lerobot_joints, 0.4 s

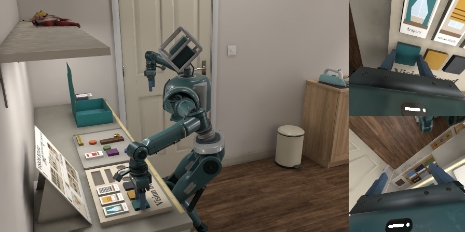R joints 125 88 -91 128 113 -115 45, 280 -360 204, 0 0 -100, 0 100 0, 110. L joints 70 111 -84 70 -79 80 -15, 174 736 38, -1 0 -100, 44 -90 0, 55. Torso joints 326. Base. Camera -56 1843 767, 8 -94 -33, -100 -8 -2
{"right_j1.pos": 124.6, "right_j2.pos": 87.6, "right_j3.pos": -91.4, "right_j4.pos": 127.8, "right_j5.pos": 112.9, "right_j6.pos": -114.7, "right_j7.pos": 45.2, "right_grip.pos": 100, "left_j1.pos": 70.1, "left_j2.pos": 110.6, "left_j3.pos": -84.4, "left_j4.pos": 69.9, "left_j5.pos": -79.1, "left_j6.pos": 80.4, "left_j7.pos": -15.4, "left_grip.pos": 50, "t1.pos": 325.9, "forward.pos": 0.0, "left.pos": 0.0, "turn_left.pos": 0.0}

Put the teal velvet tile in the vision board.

{"right_j1.pos": 124.6, "right_j2.pos": 87.6, "right_j3.pos": -91.4, "right_j4.pos": 127.8, "right_j5.pos": 112.9, "right_j6.pos": -114.7, "right_j7.pos": 45.2, "right_grip.pos": 100, "left_j1.pos": 70.1, "left_j2.pos": 110.5, "left_j3.pos": -84.8, "left_j4.pos": 69.9, "left_j5.pos": -78.9, "left_j6.pos": 80.0, "left_j7.pos": -15.5, "left_grip.pos": 64, "t1.pos": 326.0, "forward.pos": 0.0, "left.pos": 0.0, "turn_left.pos": 0.0}
